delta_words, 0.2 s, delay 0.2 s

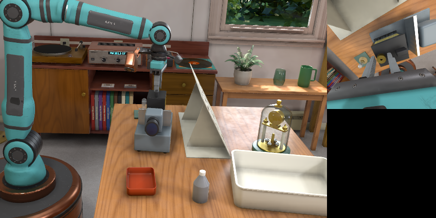R 1 528 1517, 0 100 0, -20 0 -98, 33. Camera 725, 2 38 92, 100 -5 0

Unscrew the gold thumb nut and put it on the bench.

R right 0 cw 18
